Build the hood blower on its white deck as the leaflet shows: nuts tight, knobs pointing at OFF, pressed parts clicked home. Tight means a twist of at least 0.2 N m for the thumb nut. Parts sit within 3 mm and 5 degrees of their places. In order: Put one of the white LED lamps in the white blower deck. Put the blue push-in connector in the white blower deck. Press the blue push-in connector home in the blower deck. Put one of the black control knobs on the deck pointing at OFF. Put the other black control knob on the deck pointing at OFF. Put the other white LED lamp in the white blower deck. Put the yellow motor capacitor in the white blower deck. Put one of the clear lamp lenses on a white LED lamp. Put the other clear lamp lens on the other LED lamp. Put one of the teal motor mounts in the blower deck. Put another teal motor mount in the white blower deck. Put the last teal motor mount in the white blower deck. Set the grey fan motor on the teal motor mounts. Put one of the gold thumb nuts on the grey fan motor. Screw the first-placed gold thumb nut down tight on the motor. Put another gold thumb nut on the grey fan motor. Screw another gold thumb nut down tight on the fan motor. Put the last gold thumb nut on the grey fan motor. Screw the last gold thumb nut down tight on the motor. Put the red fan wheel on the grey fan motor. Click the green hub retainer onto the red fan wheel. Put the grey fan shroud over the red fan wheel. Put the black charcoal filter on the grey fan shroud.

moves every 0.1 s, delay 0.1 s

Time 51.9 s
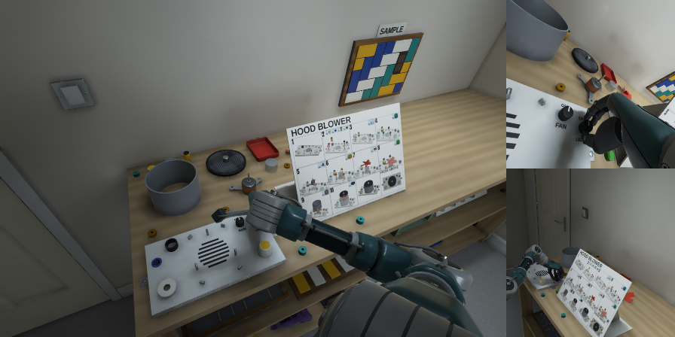C540 R503643363505599511490489599018t515531624i524565626m506563625r490543556l478542551e580609302 E454540

R499501499
Rt501512496i498491497m500496498
Rt502514496i498490497m500495498
Rt502516495i498489496
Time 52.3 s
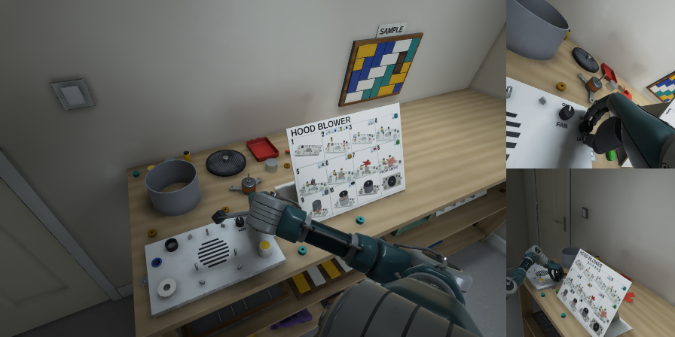C540 R503643363505599511490489599018t514531624i524564626m506563625r490543556l478542551e580609302 E454540

R500502498t503523492i497485495m500491497
R500504498t504526490i497484494m500490495
R500506499m500490496
R500507499
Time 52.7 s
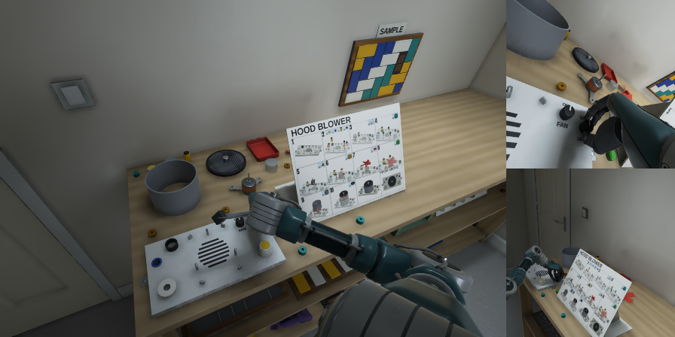C540 R503644363505599511490489599016t514531624i524564625m506562624r490543556l478542551e580609301 E454540

R500509499
R500511499
R500511499
Rt504525490i498486495m500489495
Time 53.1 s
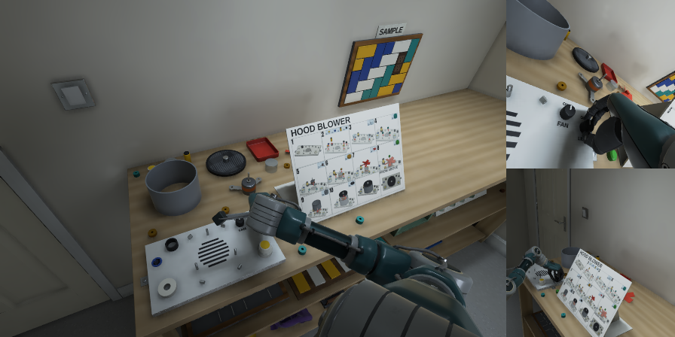C540 R503644363504599512490488599016t514532623i524564625m506562624r490543556l478542551e580610302 E454540

hold
hold
hold
R499504499
R499500499500500500500t503518494i498489497m500491497
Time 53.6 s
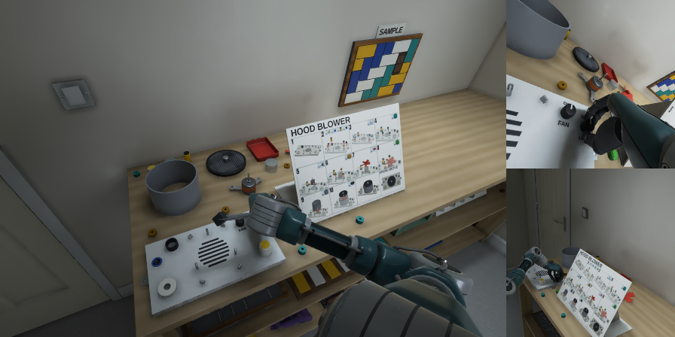C540 R503645363504599512491489599015t514533623i525564625m506563624r490543556l478542551e580610301 E454540

R499500499t501506498i499496499m500497499
Rt500499500i500501500m500500499
Rt500499500m500501500
Rt500499500i500501500m500501500
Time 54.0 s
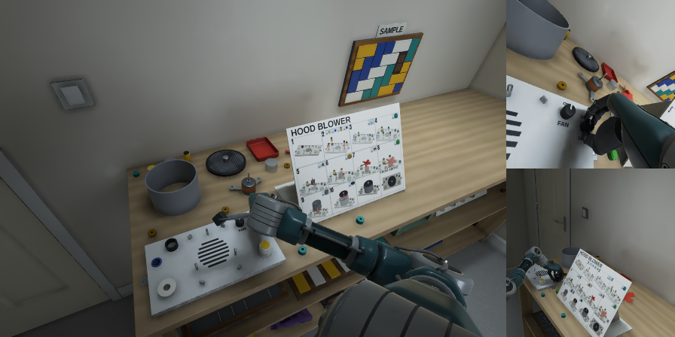C540 R503644363504599512491489599018t514532623i525565625m506564624r490543556l478542551e580610301 E454540

Rt500498500i500502500m500502500
Rt500496500i500504500m500503500
Rm500503500
Ri500501500
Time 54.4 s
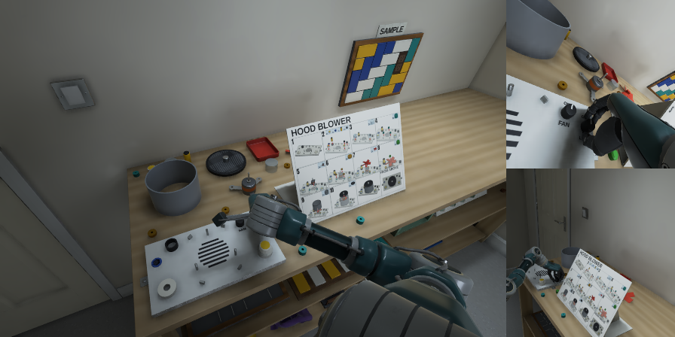C540 R503645362504599512491489599023t514529623i525568625m506567624r490543556l478542551e580610300 E454540

Rm500500499
Rm500499500
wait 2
R500483498t500501500e503492507
R499467498t500497500i500502500m500503500r500499502l500499501e502487513
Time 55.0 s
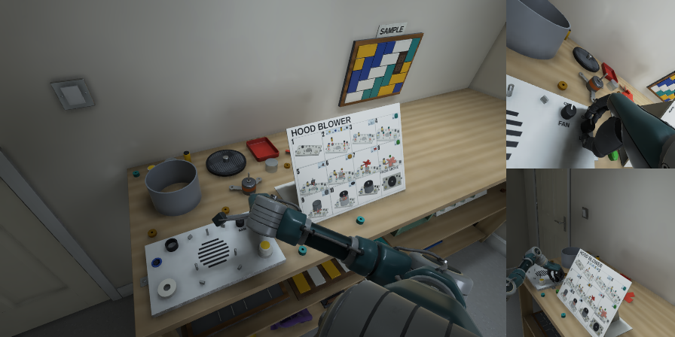C540 R503644362504599511491489599026t514527623i525569625m506567625r490543556l478542551e580610300 E454540

R499458498t501494501i499504500m500505500
R500457498m500505500r500498506l501498505
R500461498t501496501r500499504l501499503
R500467498
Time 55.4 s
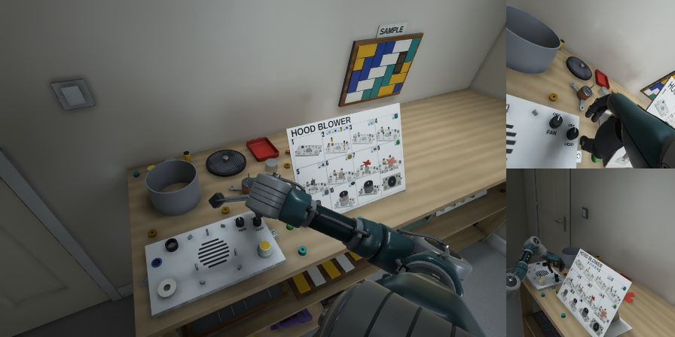C540 R503627362504599512491488599035t515522624i524573625m506572625r490541560l478540554e580605306 E454540

R500475499t500499500m501501501r500500502l500500502
R499482499
R499490499r500500502
Rr500500502l500500502
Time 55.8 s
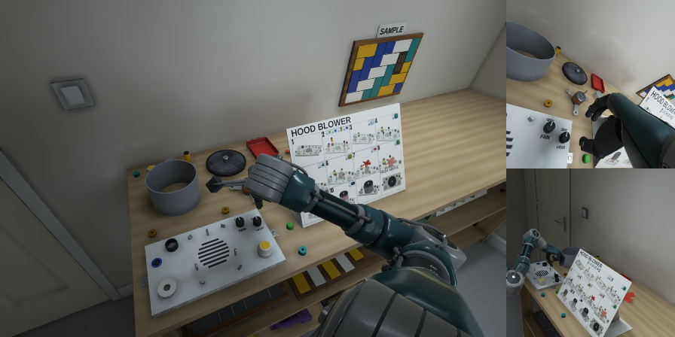C540 R503617362504599512491489599037t515521624i524573625m507574625r490541563l478539557e578602311 E454540

Rr500500502
R500500498r500500502
Rl501500501
Rl501500501 B500499506
B499497516
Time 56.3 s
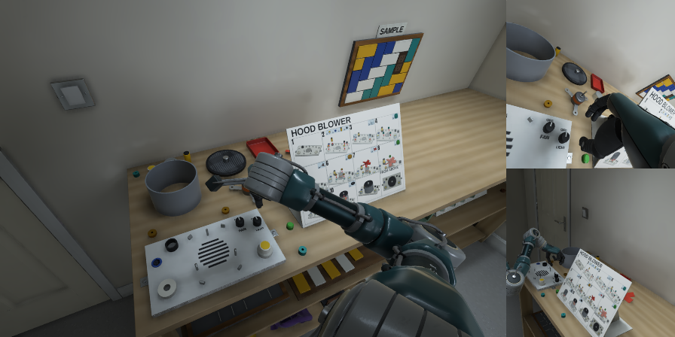C540 R503617362504599512491489599037t515521624i524573625m507574626r490541566l478539559e578602311 E454540

B497494528
B496492539
B496490549
B496489558
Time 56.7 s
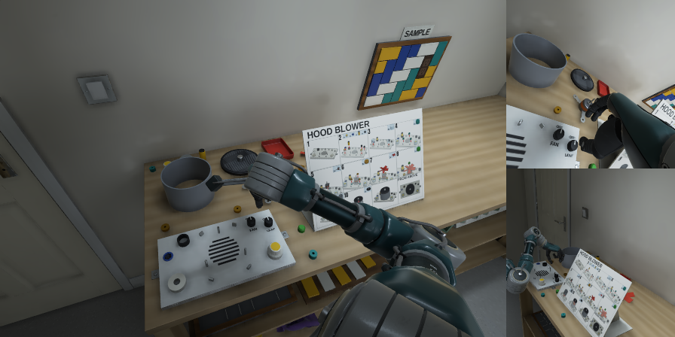C540 R503617362504599512491489599037t515521624i524573625m507574626r490541566l479539559e579602310 E454540

B495487566
B495486572
B495485576
B494484579
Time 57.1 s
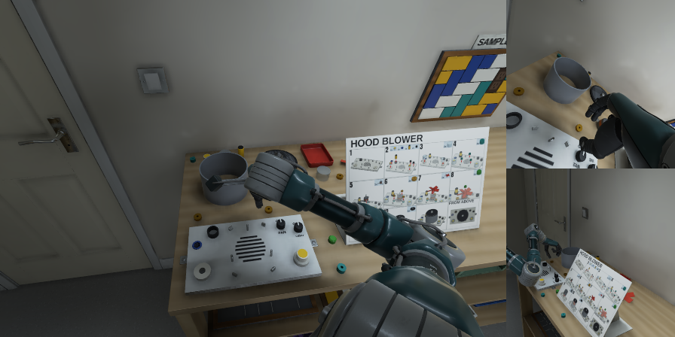C540 R503617362504599512491489599037t515521624i524573625m507574626r490541566l479539559e578602311 E454540

B494484580
B494484580
B495485577
B495485573
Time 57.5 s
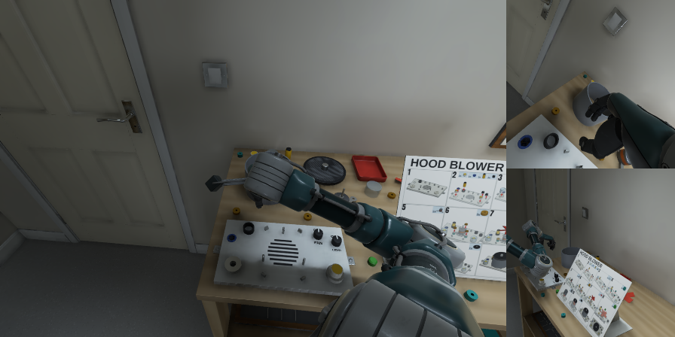C540 R503617362504599512491489599037t515521624i524573625m507574626r490541566l479539559e580602309 E454540

B495486566
B495488559
B496490551
B497492541
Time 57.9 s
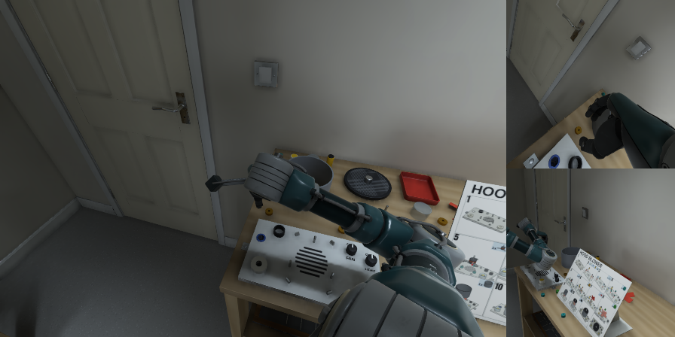C540 R503617362504599512491489599037t515521624i524573625m507574626r490541566l479539559e578602311 E454540

B497494531
B498497519
B499499508
hold
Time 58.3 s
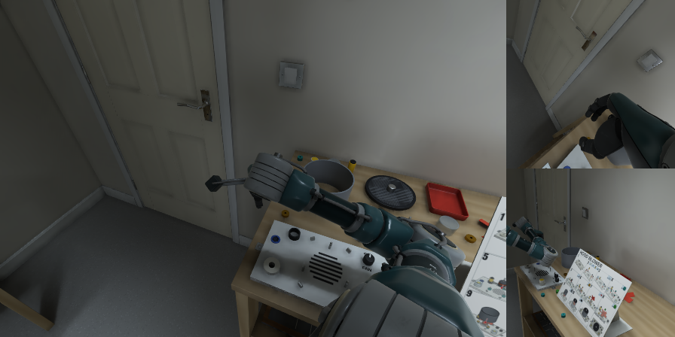C540 R503617362504599512491489599037t515521624i524573625m507574626r490541566l479539559e578602311 E454540

hold
hold
hold
R506500514500501500500
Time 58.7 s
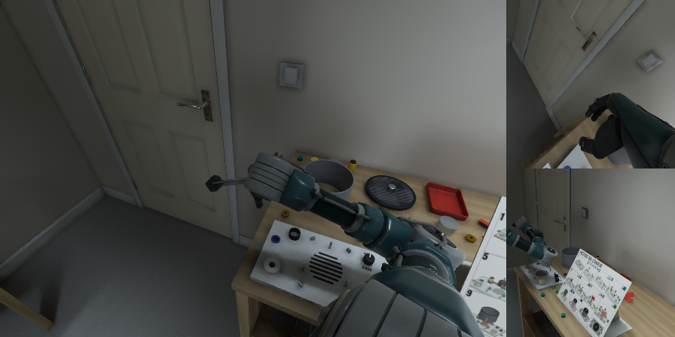C540 R503617362504599512491489599037t515521624i524573625m507574626r490541566l479539559e578602311 E454540

R512501531
R517503543499502501500
R519503547499503501500
R520502550500503501500e499491508
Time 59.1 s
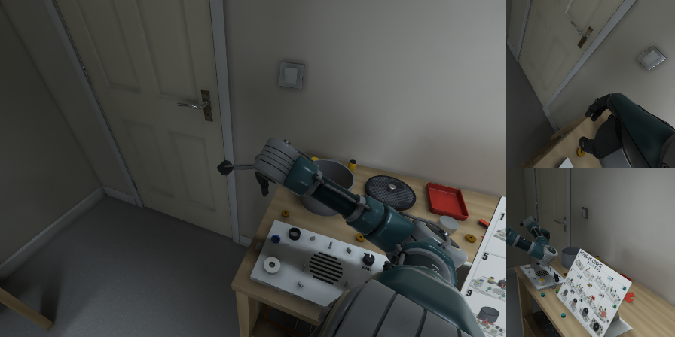C540 R508619376504599510493490599037t515521624i524573625m507574626r490541566l479539559e578601312 E454540

R520502550500503501500
R520502550500504501500
R519502550500504501500
R519502550500503501500
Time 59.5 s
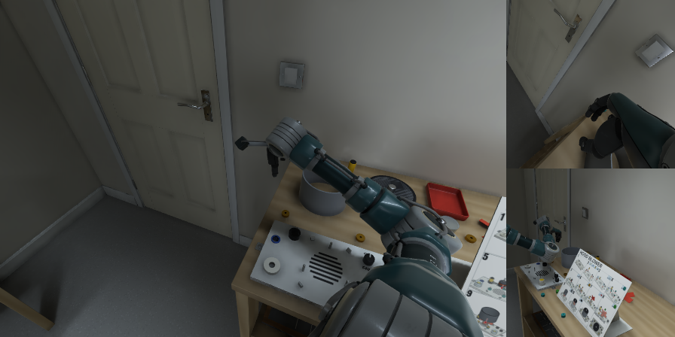C540 R516620398503600508498492600037t515521624i524573625m507574626r490541566l479539559e577597316 E454540

R520503550500503501500
R521502550500504501500
R521502549500504501500
R524504547500504501500
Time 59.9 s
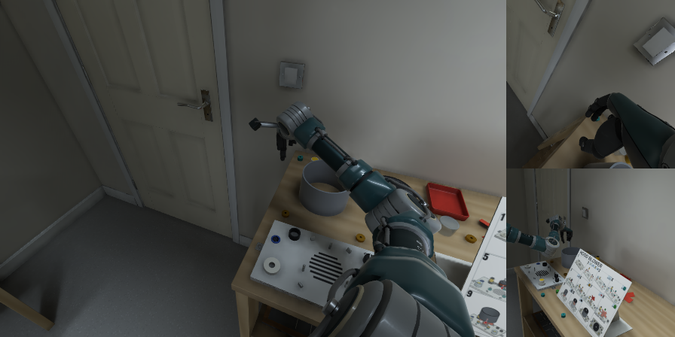C540 R525622420502600506503494600037t515521624i524573625m507574626r490541566l479539559e570593323 E454540

R528507543500504501500
R536510536500503500500
R542513527500503500500
R544516516500503501500
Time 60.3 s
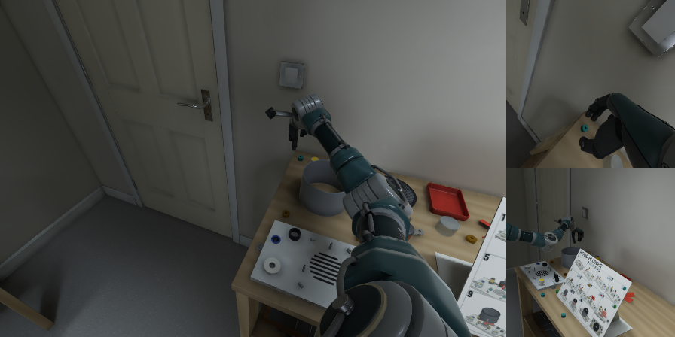C540 R538626437502600504508495600037t515521624i524573625m507574626r490541566l479539559e561590331 E454540

R543516507501503501500
R539514500501502500500
R533512496500502500500
R524508495
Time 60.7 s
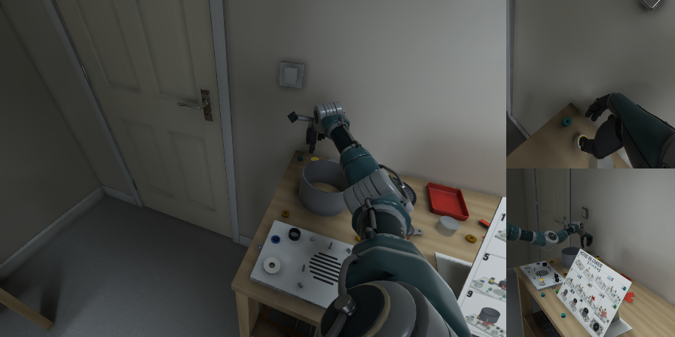C540 R555633441500600504512496599037t515521624i524573625m507574626r490541566l479539559e560587332 E454540

R516506495
R508503496
hold
hold
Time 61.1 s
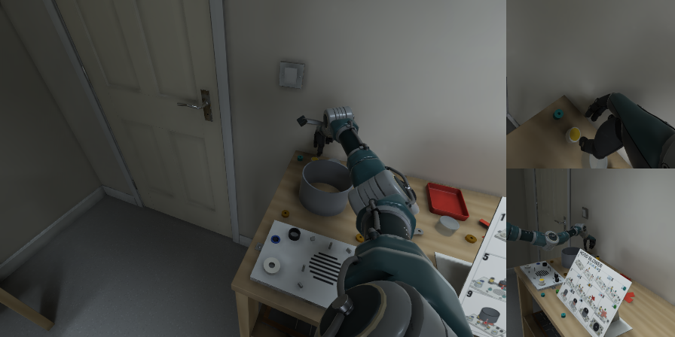C540 R562635440500600504513496599037t515521624i524573625m507574626r490541566l479539559e562587331 E454540

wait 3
R499498496
hold
R500498496
hold
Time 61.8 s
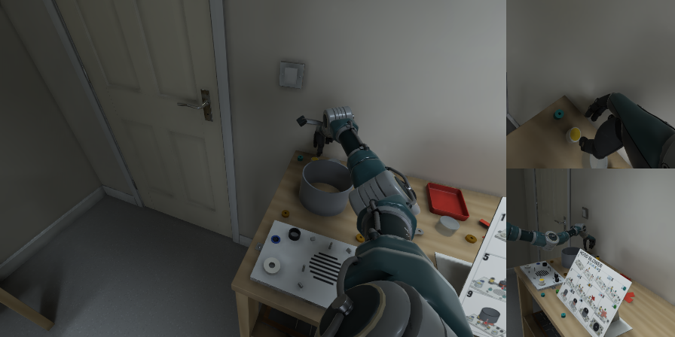C540 R561635440500600504513496599037t515521624i524573625m507574626r490541566l479539559e563587330 E454540

hold
R497507493
R495516489
R496520491
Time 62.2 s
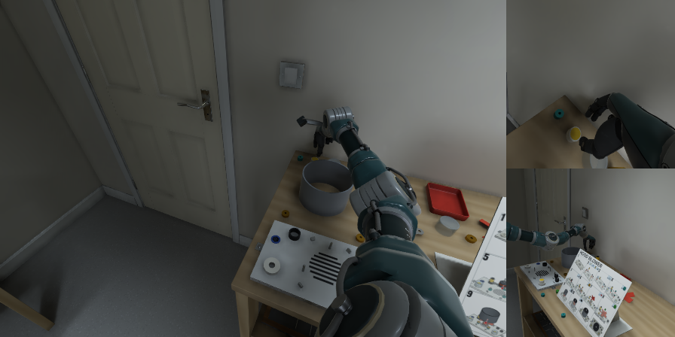C540 R561636439500600504513496599037t515521624i524573625m507574626r490541566l479539559e563588330 E454540

R498517495
R499513497500501500500
R500509498
hold
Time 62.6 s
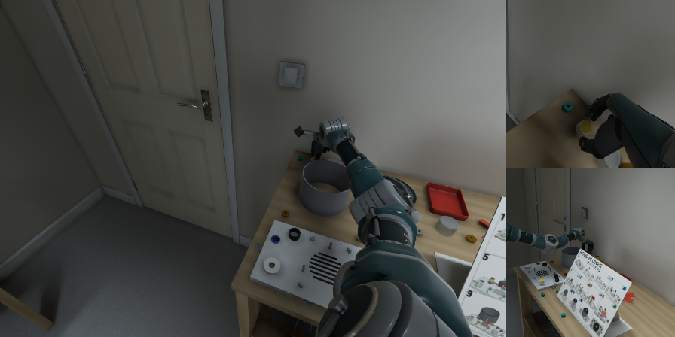C540 R560644438500600504513496599037t515521624i524573625m507574626r490541566l479539559e563592328 E454540

R500501497
R500499497
Rt500505500i500495500m500494500
Rt500511500i500489500m500488500
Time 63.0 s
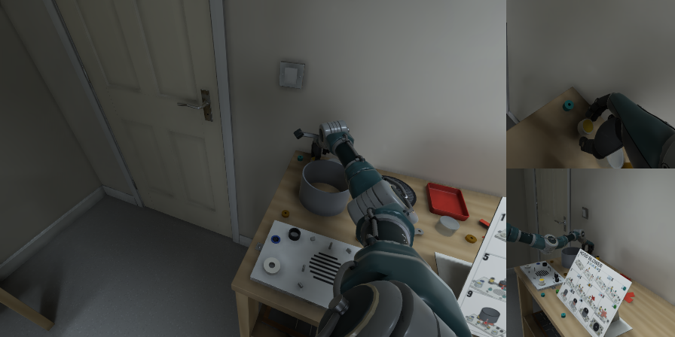C540 R560646438501600504514496599037t515521624i524573625m507574626r490541566l479539559e563592328 E454540

Rt500503500i499499500m500498499
Rt501509498i499496499m499496498r500500498l500500499
Rt502514496i499494498m499495497r500500497l500500497
Rt502516496i499492498m499493498l501500497
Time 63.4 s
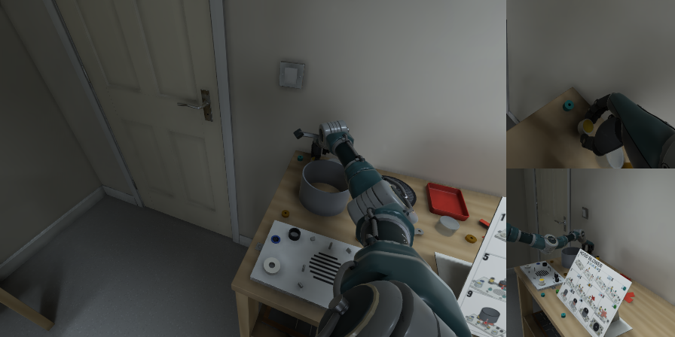C540 R560646438500600504514496599026t515527624i524568625m506567625r490541565l479539559e563592328 E454540

Rt501514496i499491498m500493498r500500497
Rt501514496r500500497l501501498
Ri499491498l500500498
Rr500500497l500500498
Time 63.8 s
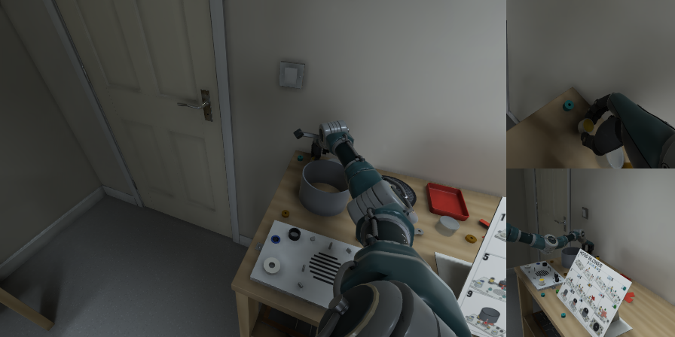C540 R560646438500600504514496599022t515529624i524567625m506565624r490541562l479540556e563592328 E454540

Rl500500498
R500489497500498500500
R500472497500496500500r500501497l500501498
R499456497500493500500
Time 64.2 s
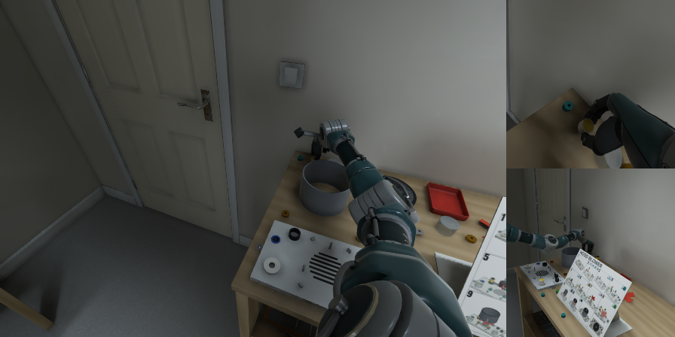C540 R560643438500600504512496599022t515529624i524567625m506565624r490541559l479540553e563592328 E454540

R498447498500490500500
R496443498500487500500
R495443497500485501500r500501499l500501499
R493446491500485501500
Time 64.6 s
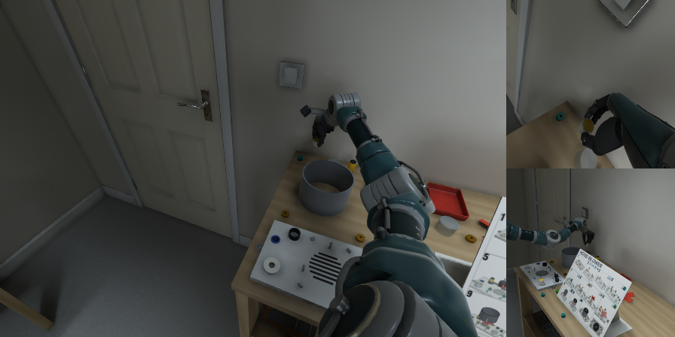C540 R559621438500600504496496600022t515529624i524567625m506565624r490541557l478541552e567584329 E454540

R489451481500484500500
R484465470500484500500
R482483462500485501500e516514484
R483497458500487501500e511527482
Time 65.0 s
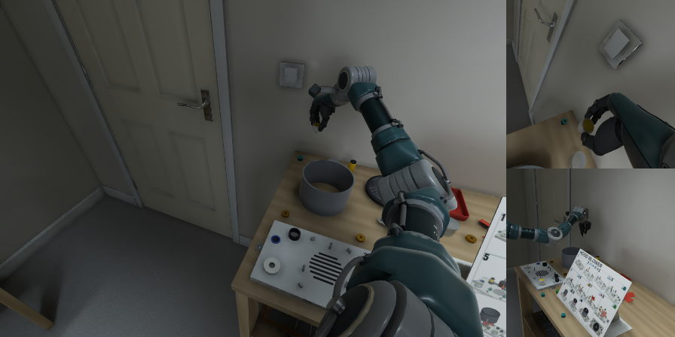C540 R553603430499600504473496596022t515529624i524567625m506565624r490542556l478542551e573578328 E454540

R482508455499486500500
R480514451499483500500
R480517448499482501500
R481518448499482501500
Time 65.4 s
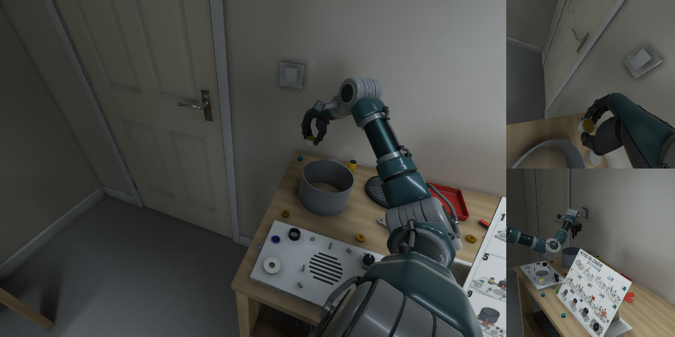C540 R545607411497600504452496588022t515529624i524567625m506565624r490542556l478542551e577592319 E454540

R480518449499482500500
R480519449498482500500
R479519449498482500500
R479519449499482500500e508516472
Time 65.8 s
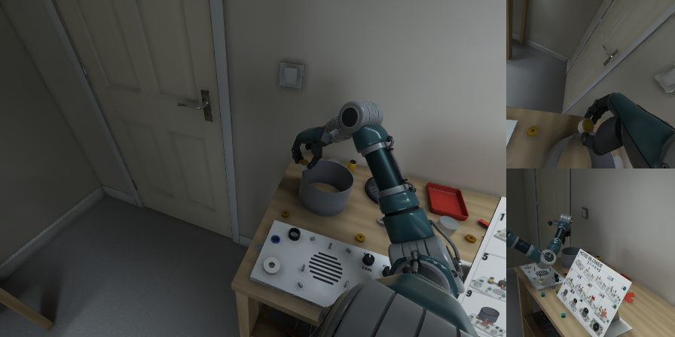C540 R537614390496600502431496572022t515529624i524567625m506565624r490542556l478542551e578605307 E454540

R479518449499482500500e509514471
R479518448498483501500e505515472
R479518449498483501500
R479519450499483500500
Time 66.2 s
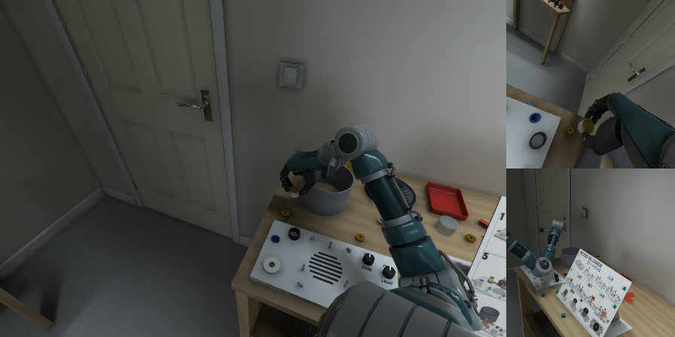C540 R528621369496600501414496552022t515529624i524567625m506565624r490542556l478542551e581612295 E454540

R479519450499484500500
R479518449498485500500
R479517451498486500500
R481516455499487500500
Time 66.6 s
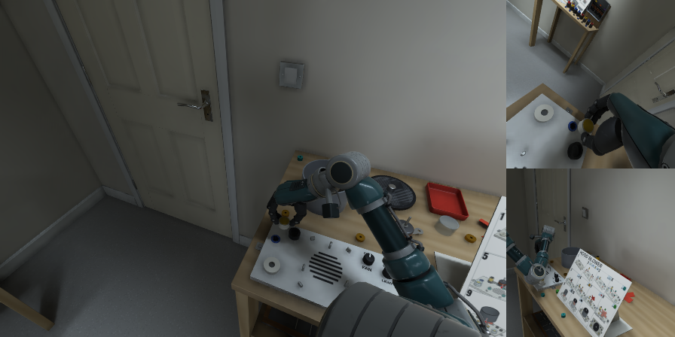C540 R520628348496600499405497530022t515529624i524567625m506565624r490542556l478542551e582617284 E454540

R484514461499489500500
R486511468499491500500
R489508477499494501500
R493506484500496501500t500514496i498491498r499501500
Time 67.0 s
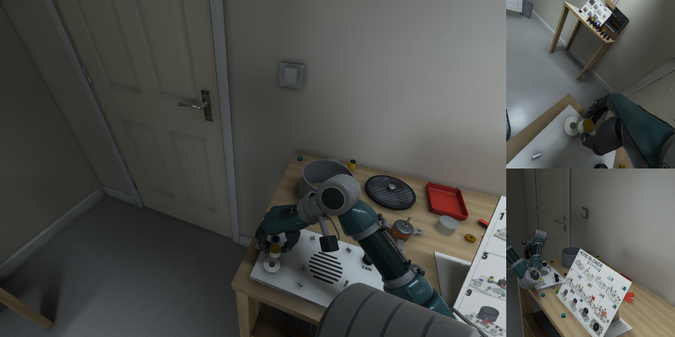C540 R513634333497600498401497515022t515529624i524567625m506565624r490542556l478542551e582620274 E454540

R496503491500498500500
hold
R499499499
hold
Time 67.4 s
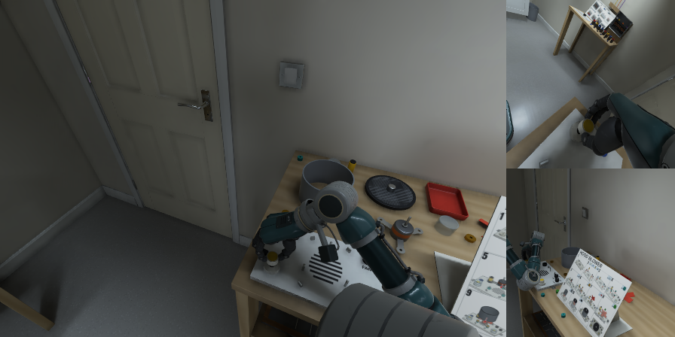C540 R512635330496600497401497513022t514529624i523567625m506565625r490543556l478542551e582620272 E454540

hold
hold
R499500500
R499501501
R499501501
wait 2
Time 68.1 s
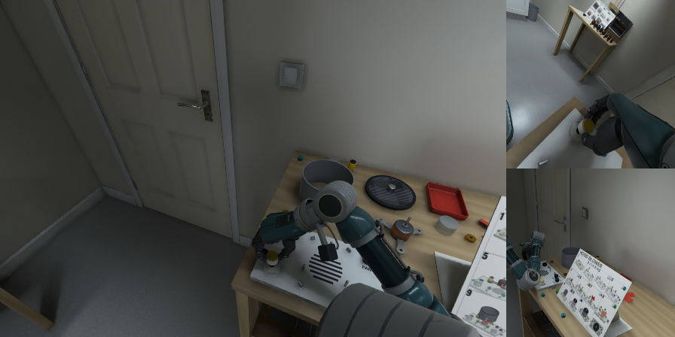C540 R512635330496600497401497513022t514529624i523567625m506565625r490543556l478542551e582620272 E454540

hold
R500501499
R500503499499500501500
R500505499
R500505499499500501500
R500504499
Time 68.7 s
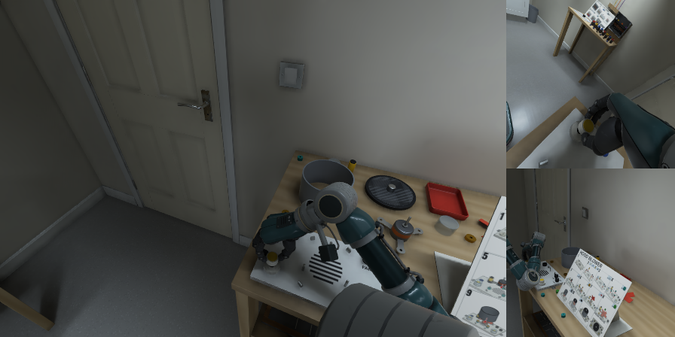C540 R512636330495600496401496513022t514529624i523567625m506565625r490543556l478542551e582621271 E454540

R499504499
R499504499
R499504499
R500505499
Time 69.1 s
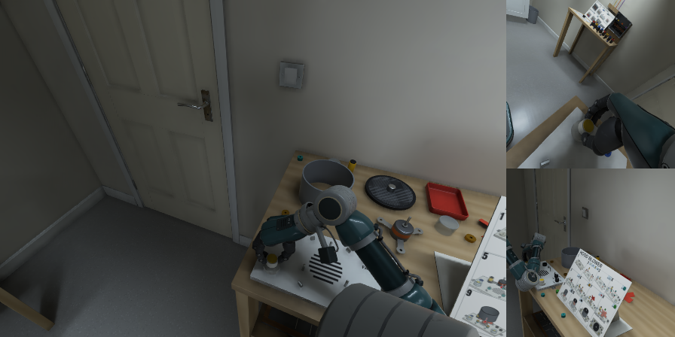C540 R512638330495600496401495513022t514529624i523567625m506565625r490543556l478542551e581621270 E454540

R500505499
R499504499
R499504500
R499503500
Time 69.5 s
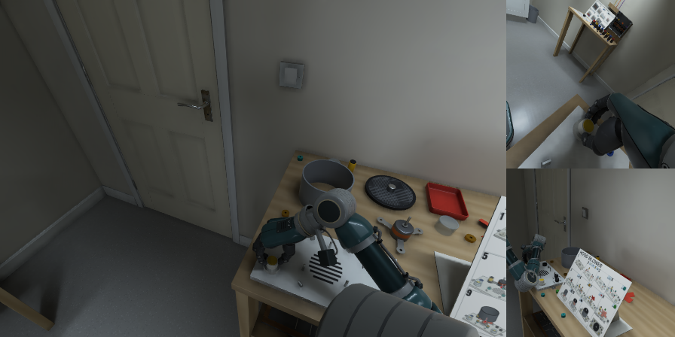C540 R512640330495600496401495513022t514529624i523567625m506565625r490543556l478542551e581621269 E454540

R499500499
hold
hold
hold
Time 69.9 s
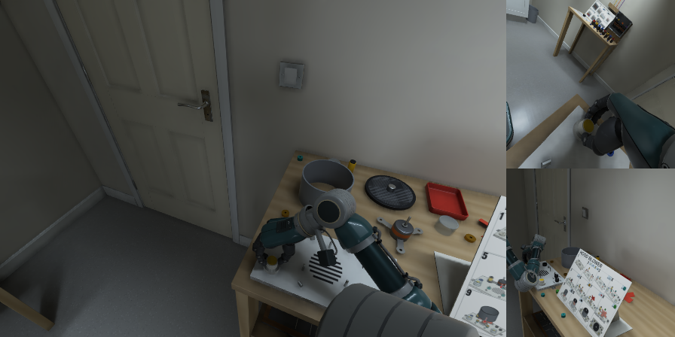C540 R512640330495600496401495513022t514529624i523567625m506565624r490543556l478542551e581621269 E454540

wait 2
R499502499
R499504499t503521493i499487496m500490496
R500506499t503524491i498486495m500488495
R500508499t504526491i498485495
R499510499
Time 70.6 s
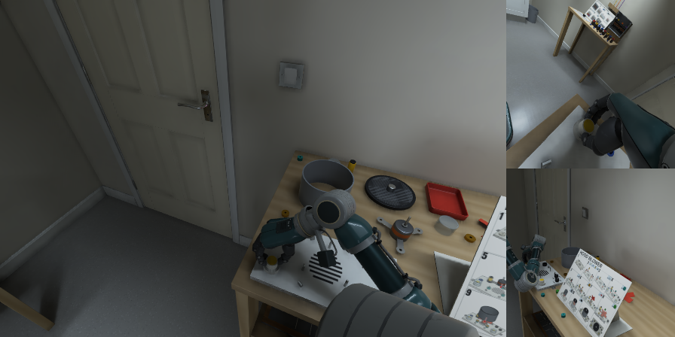C540 R512641330494600496401495513021t514529624i524566625m506565624r490543556l478542551e581622269 E454540

R499511499
Rt504527490i498487496
hold
hold
R499505499
